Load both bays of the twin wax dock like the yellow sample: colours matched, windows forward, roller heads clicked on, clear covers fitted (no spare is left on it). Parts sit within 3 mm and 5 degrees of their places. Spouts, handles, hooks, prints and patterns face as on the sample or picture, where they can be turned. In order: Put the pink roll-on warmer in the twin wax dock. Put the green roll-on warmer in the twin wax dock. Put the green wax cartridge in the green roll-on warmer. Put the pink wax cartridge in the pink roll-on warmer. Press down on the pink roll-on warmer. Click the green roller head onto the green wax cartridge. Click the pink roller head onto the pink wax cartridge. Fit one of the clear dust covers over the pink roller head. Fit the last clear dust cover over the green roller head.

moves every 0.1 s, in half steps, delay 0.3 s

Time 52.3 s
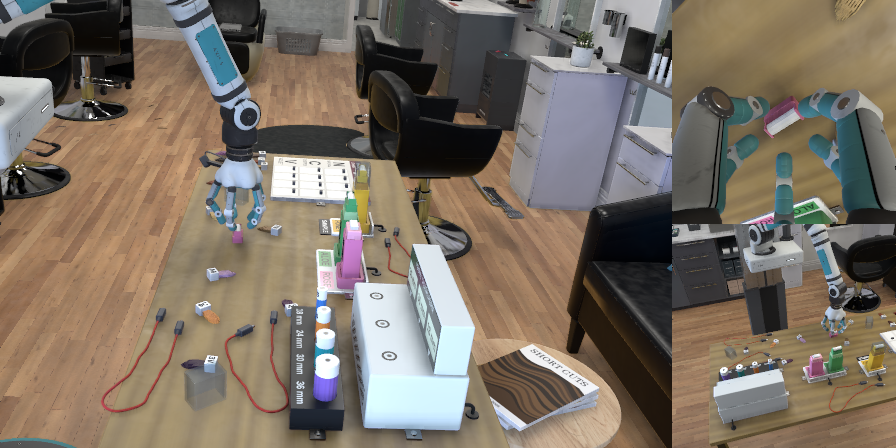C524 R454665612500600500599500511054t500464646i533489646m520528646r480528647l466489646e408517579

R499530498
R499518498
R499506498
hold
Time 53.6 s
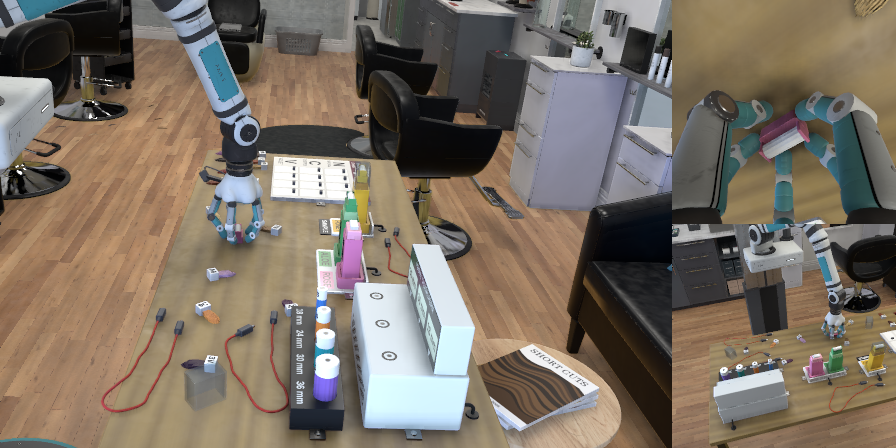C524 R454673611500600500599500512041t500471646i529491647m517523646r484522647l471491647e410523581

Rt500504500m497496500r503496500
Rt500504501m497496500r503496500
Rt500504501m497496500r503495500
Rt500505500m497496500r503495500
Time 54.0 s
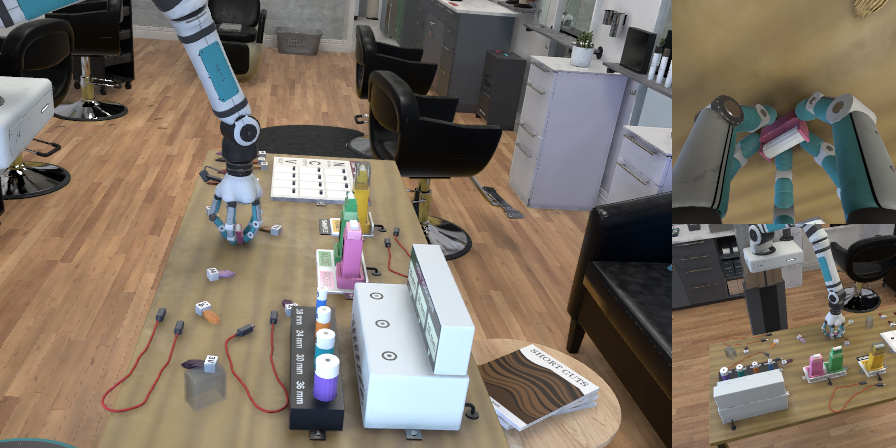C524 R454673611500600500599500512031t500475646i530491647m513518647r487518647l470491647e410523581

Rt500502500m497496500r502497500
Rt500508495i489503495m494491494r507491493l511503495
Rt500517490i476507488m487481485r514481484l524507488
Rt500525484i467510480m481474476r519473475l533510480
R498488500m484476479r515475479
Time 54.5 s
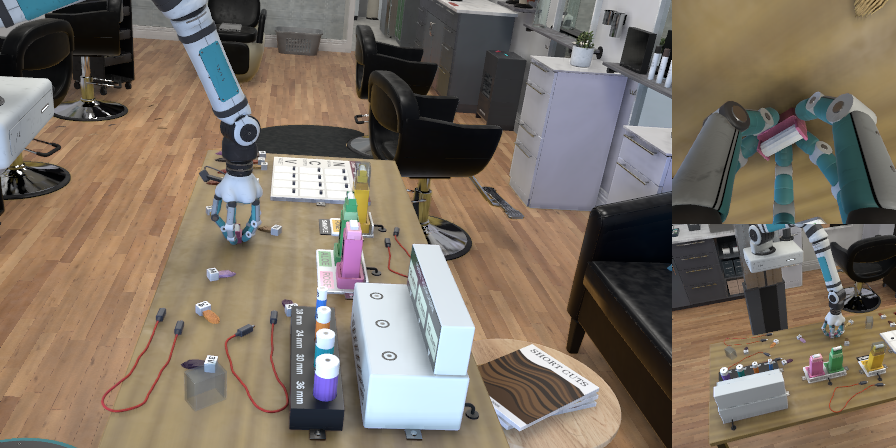C524 R454673611500600500599500512024t500478648i530491647m511515648r489515648l470491647e410523581

R499474498t500525484m488477482r511476482
R503452495m489477482
R508432492r510476482
R520418484500502502500
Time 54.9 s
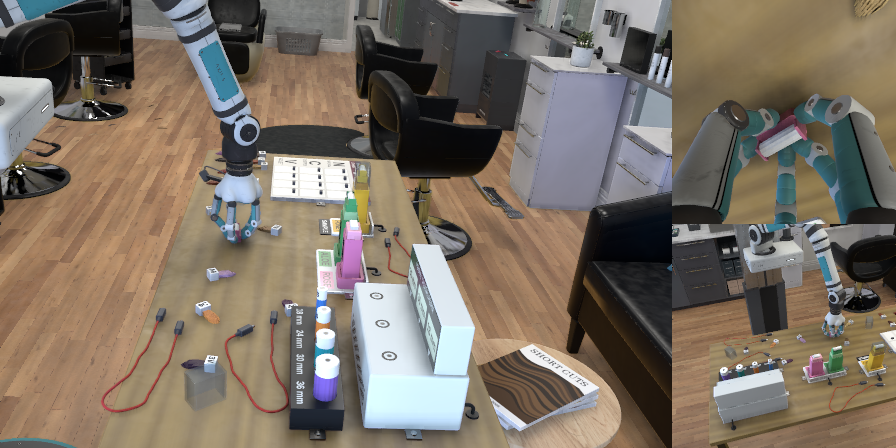C524 R454671612500600500599500512017t500479646i527492645m506513644r494513644l473492645e410521580

R535412474t500524485m490476482r509475482l531507481
R550414463500502500500
R560422457500502500500
R568434451i469508481m492475483r508475483l531508481
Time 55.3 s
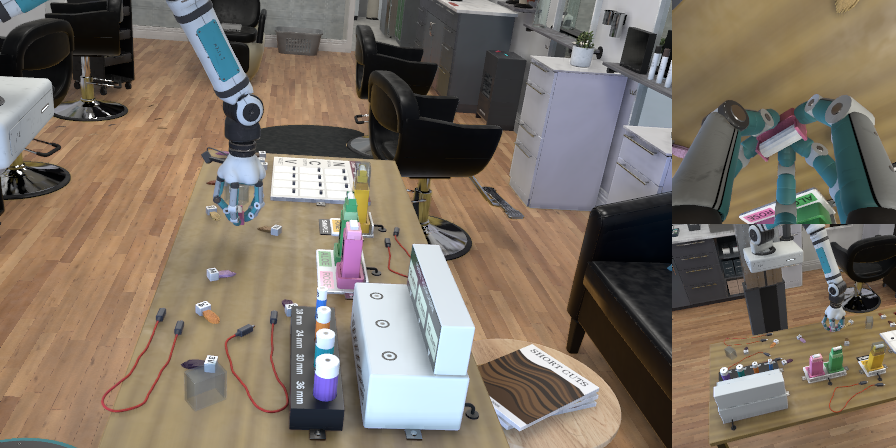C524 R458656609500600500599500511017t500479646i527492645m506513644r494513644l473492645e406510574

R575444449500502502500
R578452445
R580456444500502500500
R581460442t500525484m493475483r507475484
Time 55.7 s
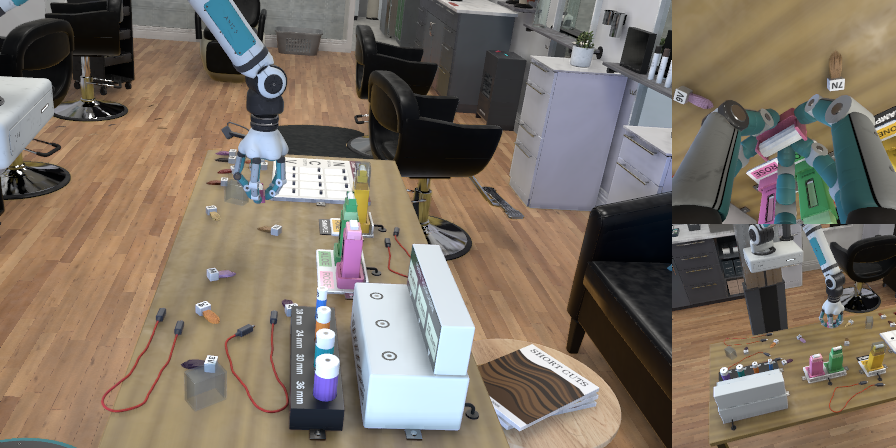C524 R472640600499600500599501510017t500479646i527492645m506513644r494513644l473492645e408506566

R581462442500502500500
R583466442r506475484
R583472440498502500500
R585482441498504500500i468509480m494475484r505474484l532508480
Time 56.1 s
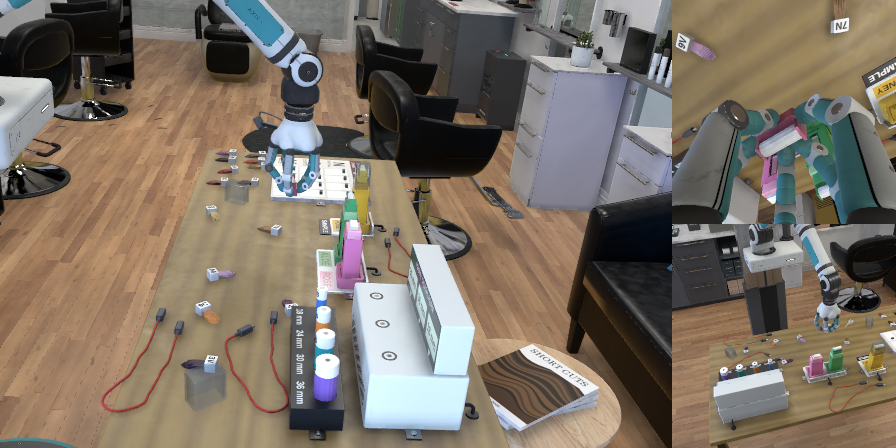C524 R490631587498600500600502509017t500479646i527492645m507513644r494513644l473492645e413509558

R584494443
R570516452
R549536463500502498500m496475484r504474484
R526540478
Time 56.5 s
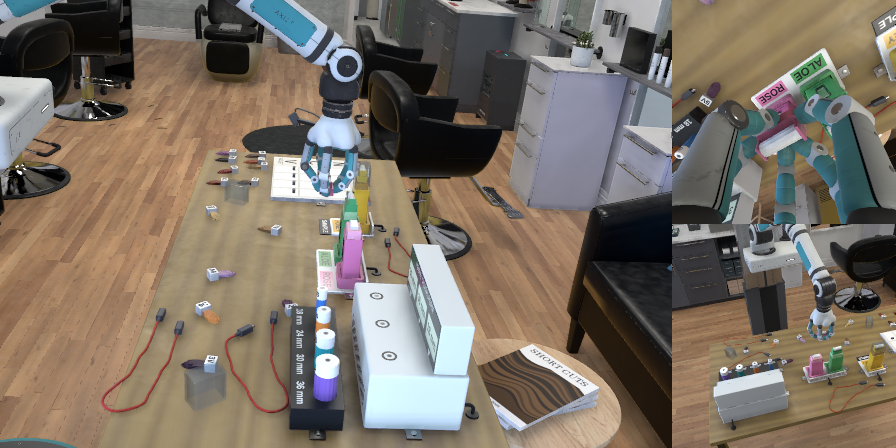C524 R509626575498600500600502507017t500479646i527492645m507513644r494513644l473492645e422521552

R511530490
R500516498m497475485r503474485l532509480
hold
hold
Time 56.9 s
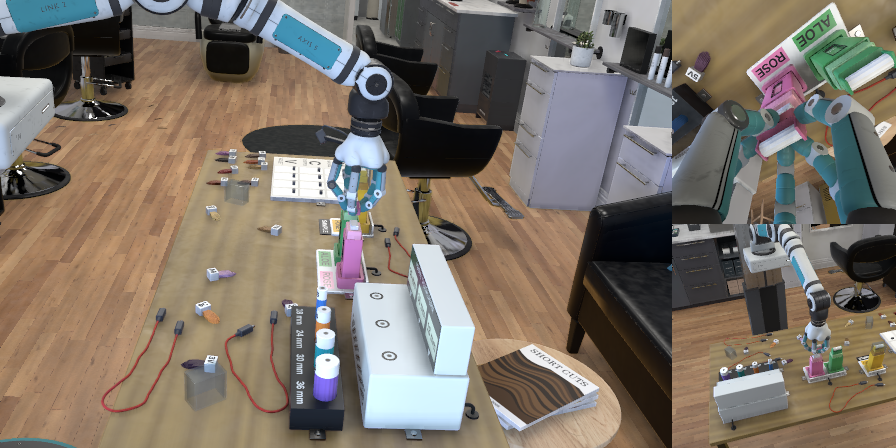C524 R519634568498600500600502506017t500479646i527492645m507513644r493512645l473492645e427533550

Rt500526483m498475485r502474485
R499498498
R499504498500500502500
R501514496501500504500i467509479m499475485r501474485
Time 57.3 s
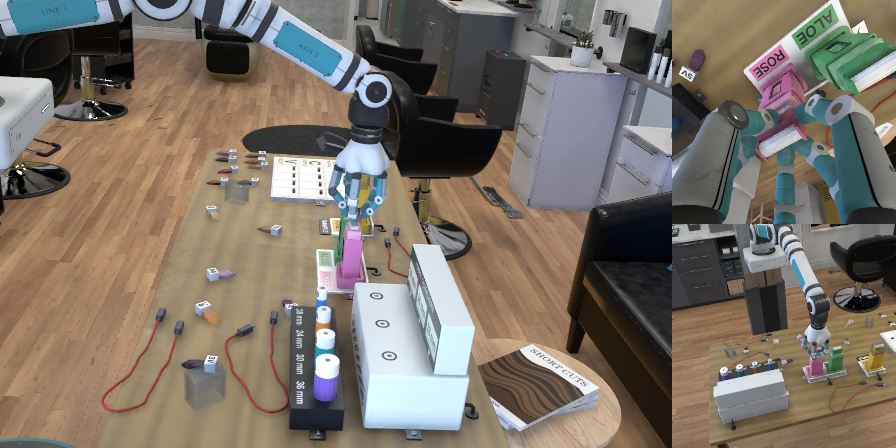C524 R519635568498600500600502506017t500479646i527492645m507513644r493512645l473492645e427533550

R500516498
R499512498500500502500m499475486r500474486l533509479
R497508497
R497510497
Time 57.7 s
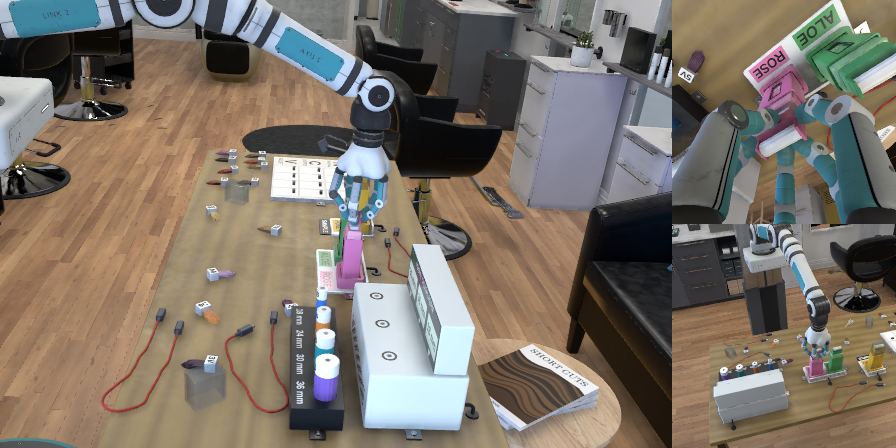C524 R519638568496600500600504506017t500479646i527492645m507513644r493512645l473492645e428537550

R499516498m500475486r499474486
R499520498
R497526497
R497526497m501475487
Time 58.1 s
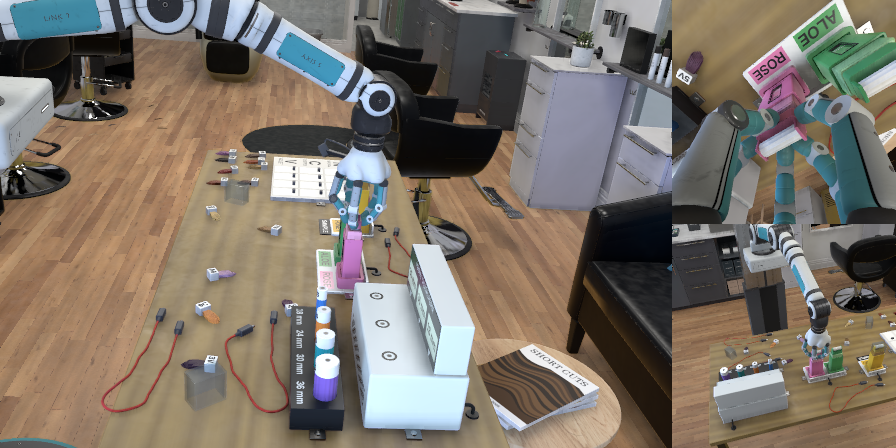C524 R519639568496600500600504506017t500479646i527492645m507512644r493512645l473492645e429539550

R497528497t500524485i469510481m485477479r516476478l531510481
hold
hold
Rm486477481r514476480
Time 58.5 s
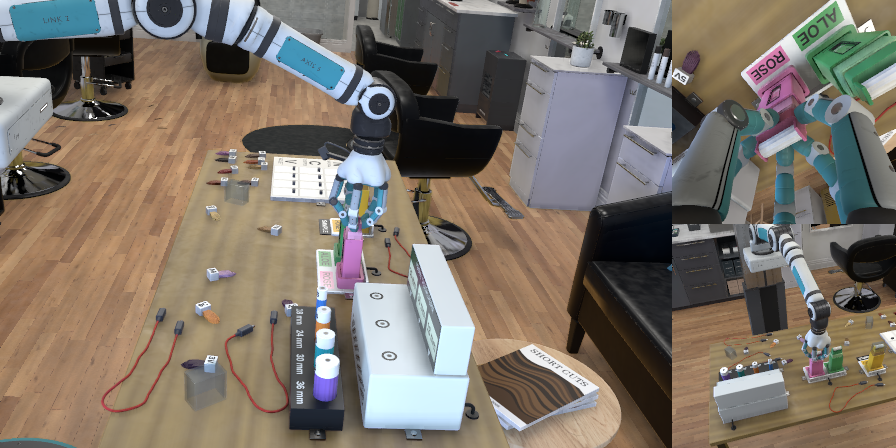C524 R520641568496600500600504506017t500479646i527492645m507512644r493512644l473492645e429541551

hold
R497516497
R497506497t500521488i473508485m488480484r512479483l527508485
R497502497t500509496i488503495m495491494r505491494l512503495
R497502497t500499500i499500500m500499500r500499500l501500500
R497500497i500499500m501500500r499500500l500499500
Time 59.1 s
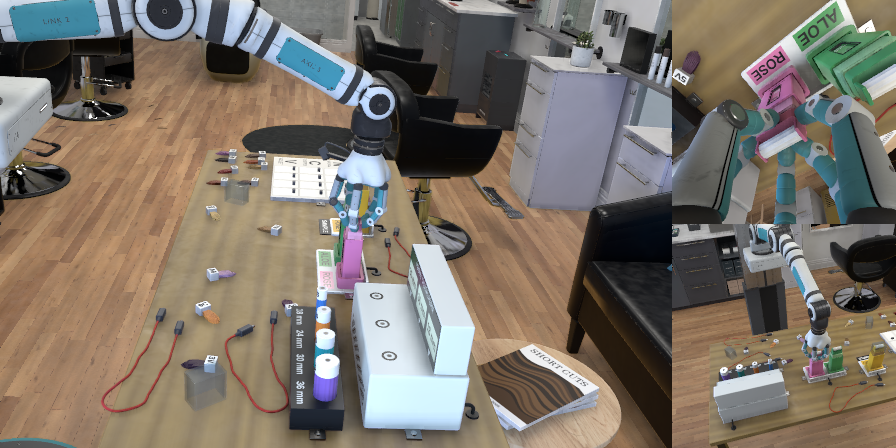C524 R519641568496600500600504506017t500479646i527493645m506513644r494512644l473492645e429541550

Rt500499500i500500499l500500499
R497500497i500500499m500500499r500500499l500500499
R497498497t500499499i501500499m501502499r499502499l499500499
R497496497t500494499i505499500m505507500r495507500l494499500
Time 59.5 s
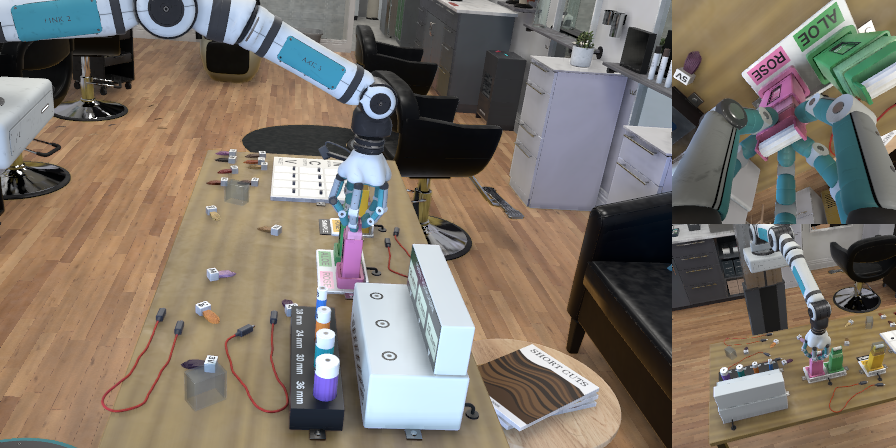C524 R519640568496600500600504506020t500476647i529491646m507514645r493514645l471491646e429540550

R499494498t500488500i511497501m512514502r488514502l489497501
R499484498t500489500i511496501r488513502l490496501
R497472497t500494500i506497501m509509502r491509502l495497501
R494452492500502500500i501499500
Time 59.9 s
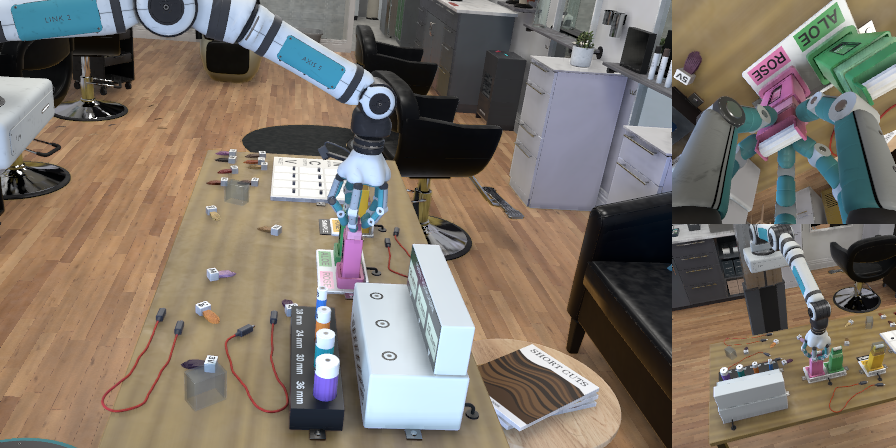C524 R519640568496600499600504506028t500473646i531491645m510517644r491517644l468491645e429539550

R488436483500506500500t500497501i501499501m504504501r496504501l499499501
R472446454500512498500t500494500i504498500m505506500r495506500l496499500
R455468423500520498500t500494500
R445490406500524500500t500496500i502499500m503504500r497504500l498499500
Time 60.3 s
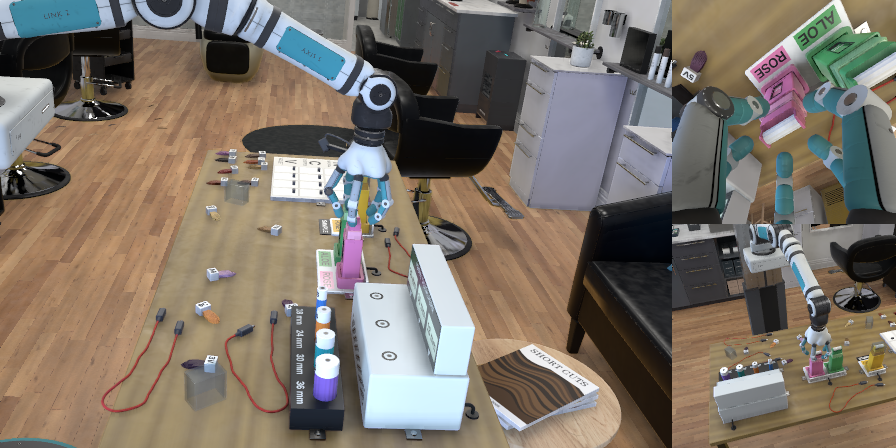C524 R519633567496600499600504504054t500465646i539488646m520528646r480528646l461487646e427531549

R442504403500524500500
R444512403500524500500i498501500l501501500
R444514403500524500500l502501500
R444518403500524500500i498501500
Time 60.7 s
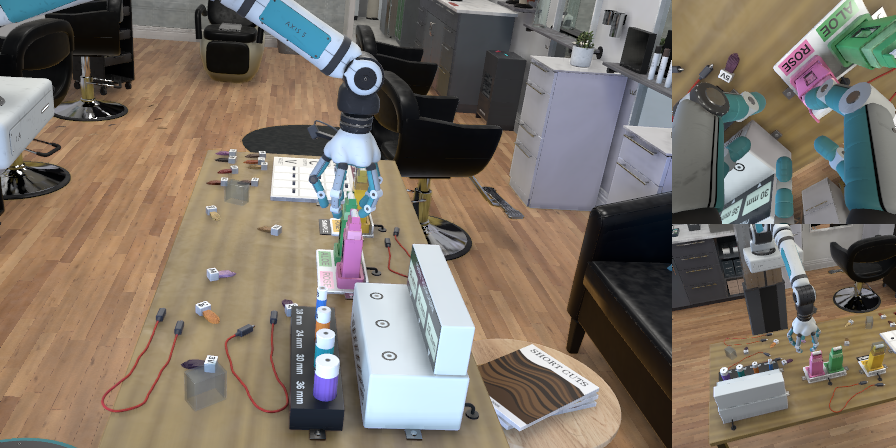C524 R509627550497600500599503489067t500459646i543486646m524534646r476533646l458486647e420515541

R443518405500526500500
R443518405500526500500
R445518406498524500500
R445520406498524500500
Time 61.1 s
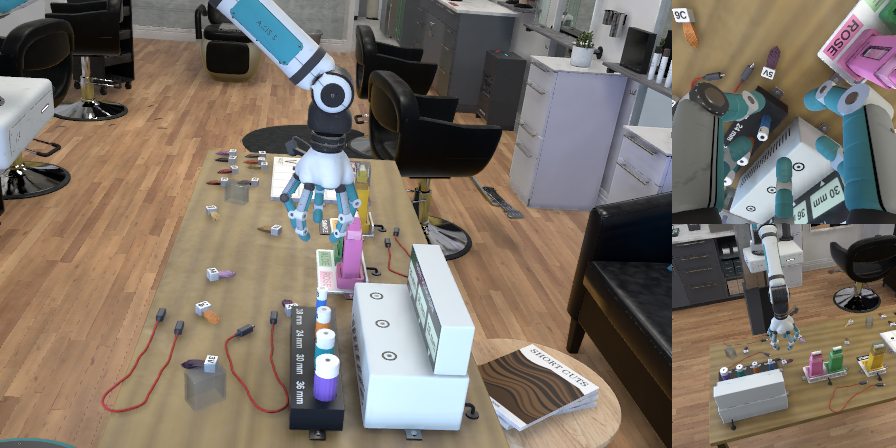C524 R497631530498600501596503471068t500458647i541487647m525534646r476534646l460487647e415507530

R445518406498524500500
R443518405500524500500
R443518405500526500500
R445520408498526500500
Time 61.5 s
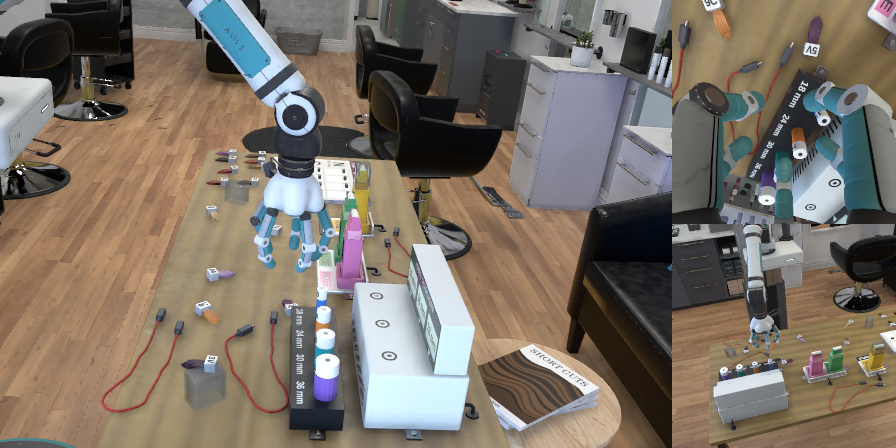C524 R485636509499600501588502453068t500458647i540487646m525534646r476534646l460487647e411503520

R445524408498524500500
R444530410498524500500
R448534413498524500500
R455540425498524500500
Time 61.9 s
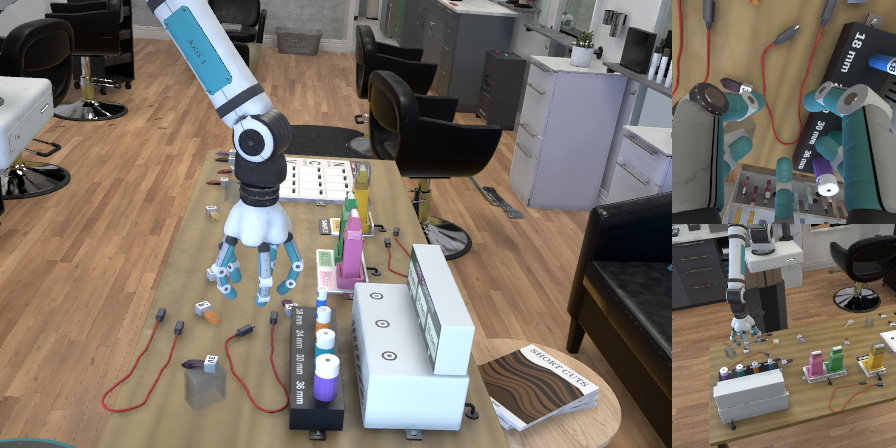C524 R473640488499600501577502437068t500458647i540487646m525534646r476534646l460487647e408503509

R463546441498524500500
R476542463498520500500
R487532484498516500500
R495518497
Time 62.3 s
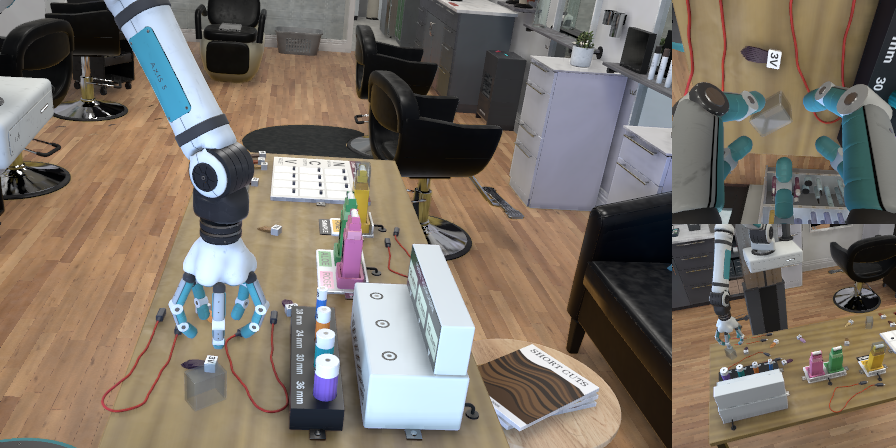C524 R462649470500600501564501423068t500458647i540487646m525534646r476534646l460487647e406507499

hold
R500498502500502500500
hold
hold
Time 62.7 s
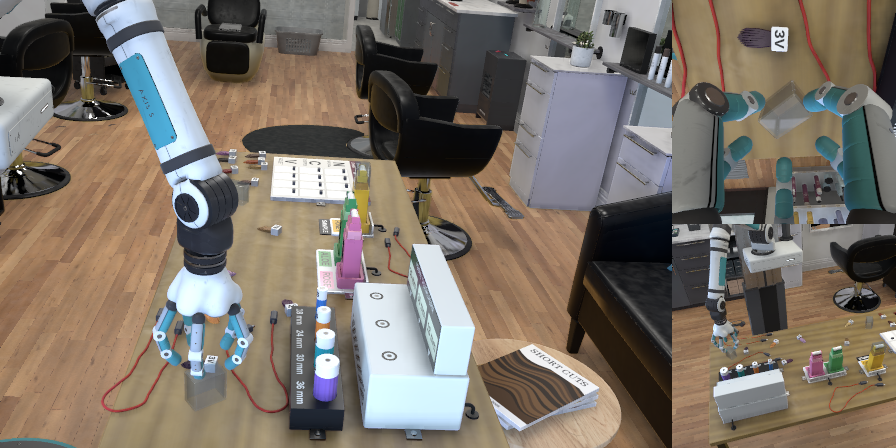C524 R460655466500600500557500418068t500458647i540487646m525534646r476534646l460487647e408510497

R498504500500494500500
R498512500500488500500
R500516502499490498500
R500518502499494498500
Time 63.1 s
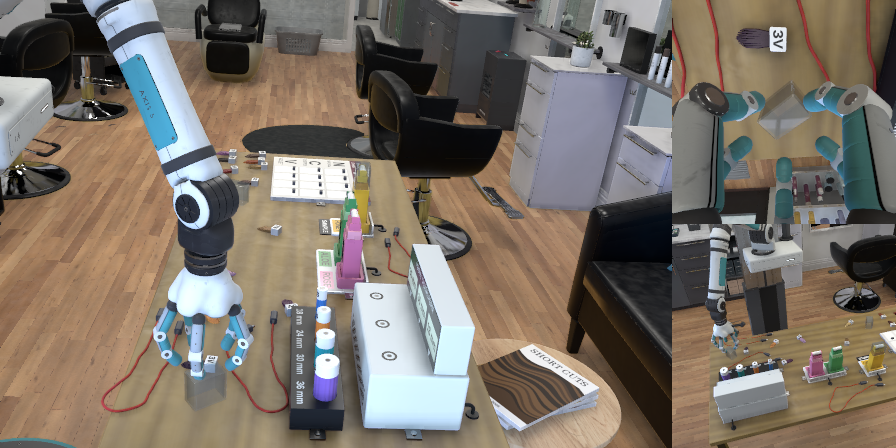C524 R460655467500600500557501418068t500458647i540487646m525534646r476534646l460487647e408511497

R498524501500496500500
R498530501
R498528501
R498520500
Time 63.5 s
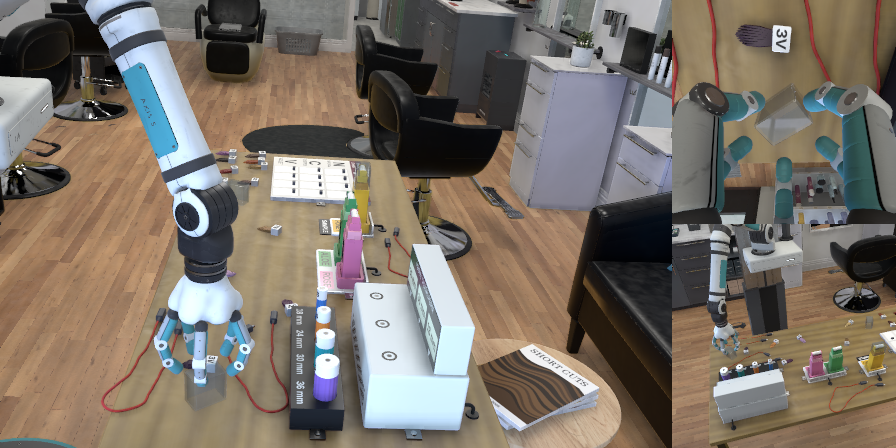C524 R460660466500600500562500421068t500458647i540487646m525534646r476534646l460487647e410514496

R498510501
R498502501
hold
Rt500503500i498501500m499498500r501498500l503501500
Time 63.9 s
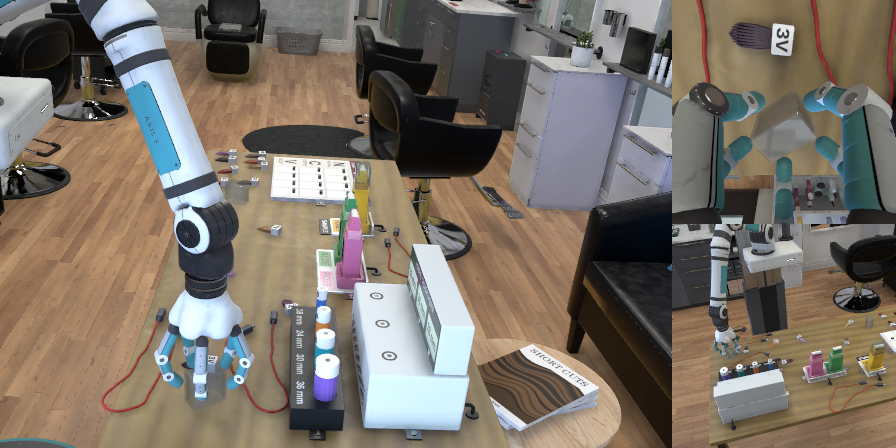C524 R460665466500600500562500422068t500458647i540487646m525534646r476534646l460487647e411518495

Rt500505500i495501500m497496500r503496500l505502500
Rt500505500
Rt500505500i495501500m497496500r503496500l505501500
Rt500505500i496502500m497496500r503496500l505501500
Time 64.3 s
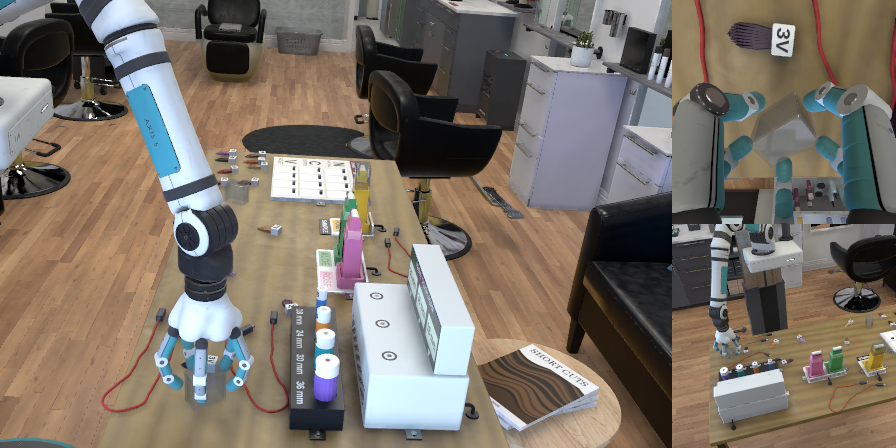C524 R460666467500600500562500422064t500461647i539488646m524533646r476533646l462488647e411518495

Rt500505500i496502500m497496500r503496500l505501500
Rt500505500i501500500m497496500r503496500l500500499
Rt500505500i500499500m497496500r503496500l499500500
Rt500505500m497496500r503496500
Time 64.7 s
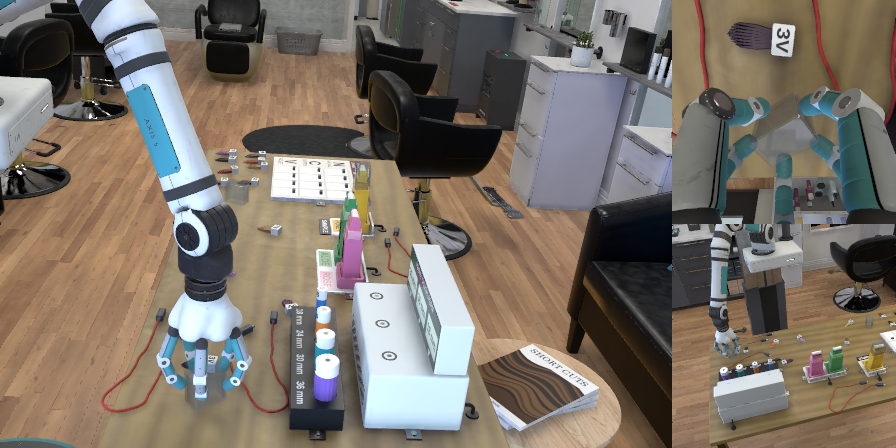C524 R460666467500600500562500422052t500467647i535489647m520528646r480528646l466489647e411518495

Rt500505500m497496500r503496500
Rt500505500m497496500r503496500
Rt500503500m497496500r503496500
Rt500505497i492503497m496494497r504494497l508502497
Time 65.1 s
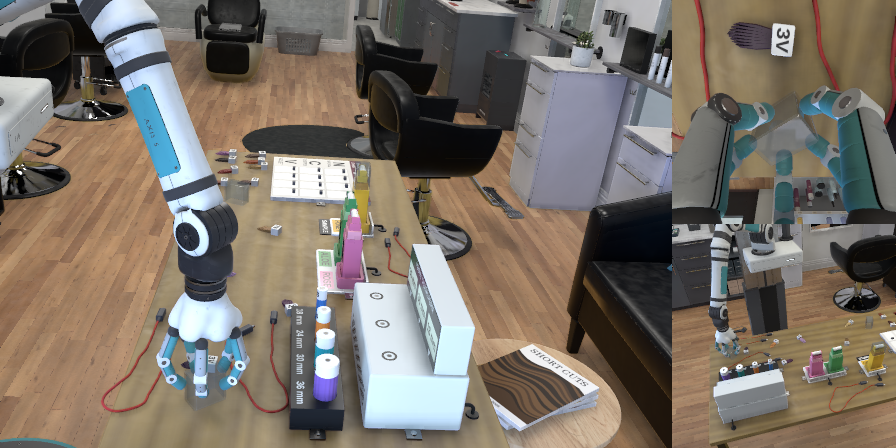C524 R460666467500600500562500422041t500473647i536488647m517524647r483524647l464489647e411518495

Rt500511495i484506494m491488493r508487493l517505494
Rt500516491i477508490m487482488r513482488l524507490
Rt500516492m489482489r512482489
R498492501i478506491m491483490r510483490
R498480501500498500500t500516492m496483492r504483492
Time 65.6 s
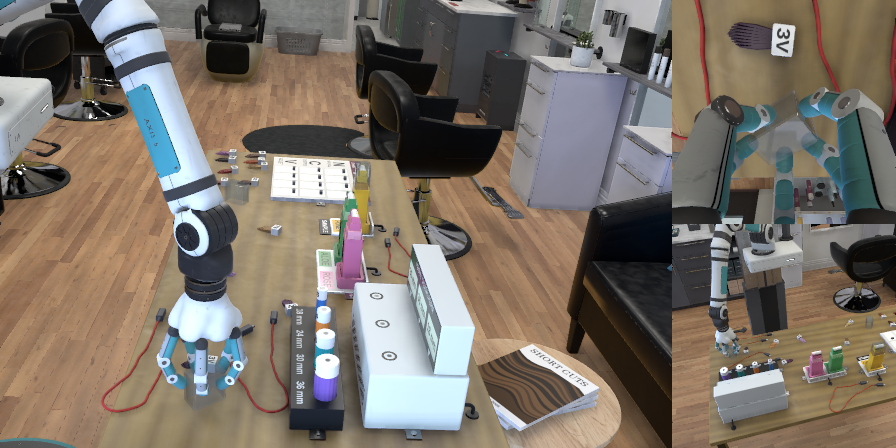C524 R460666467500600500562500422035t500475646i534489646m513521646r486521646l467490646e411518495

R500464502500494500500m498483492r502483492
R503442505500490500500
R506424516500486500500m499483492r501482492
R513414530500482500500
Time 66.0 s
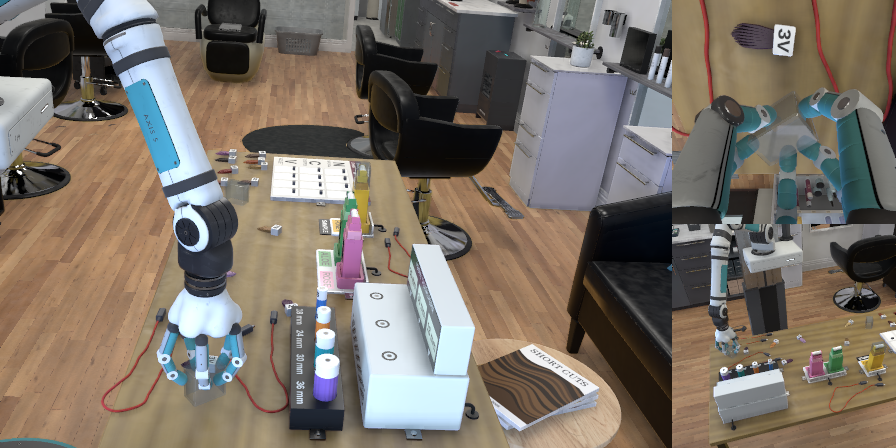C524 R460662467500600500564500423032t500475646i533489646m510521644r490521645l467490646e410515496

R522412545500480500500t500516492m500482493r500482492
R532422560500480500500
R540434570501480502500i478507490m501482493r499482492l522507490
R542448579501480502500
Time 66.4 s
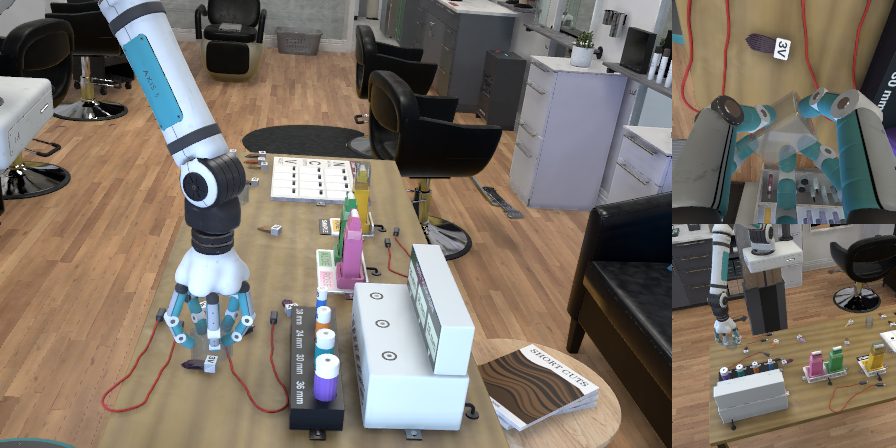C524 R463644473500600500573500432032t500474646i533489646m511520644r490520644l467489646e405503503

R545458583500480500500m502482493r498482493
R548468586500482500500
R550474589502482500500m503482493r497481493
R549478591502480500500
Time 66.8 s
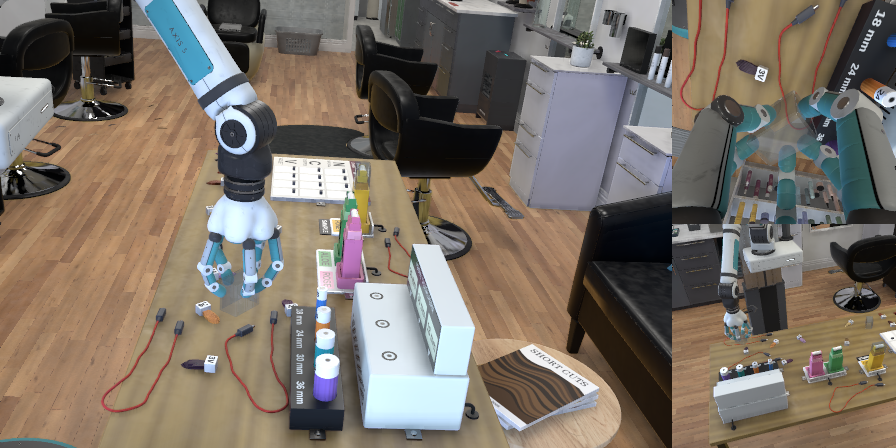C524 R473632490499600500583500444032t500474646i533489646m511520644r490520644l467489646e405498513

R548480588502480500500t500517491m504482494r495481493
R548480588502480499500
R550478589500480498500
R550478589500480500500
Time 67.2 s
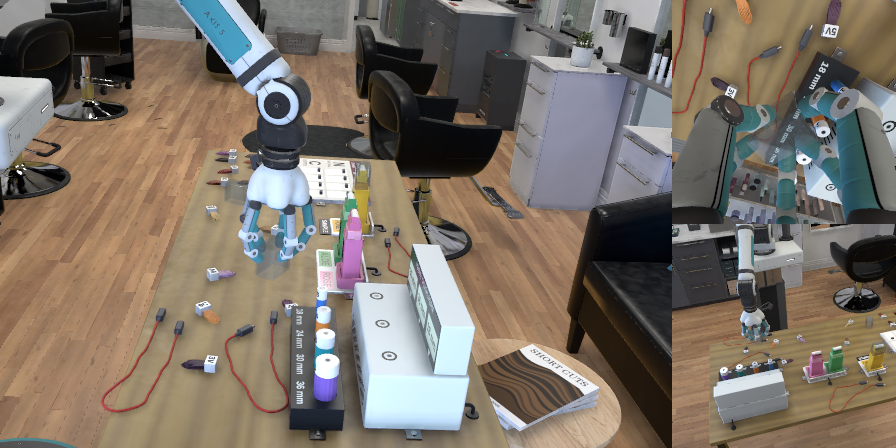C524 R485627509499600500590501457032t500474646i533489646m511520644r489520644l467489646e408499523

R550480589502480500500
R550480589502480500500
R550480589500480500500
R550482589500480498500
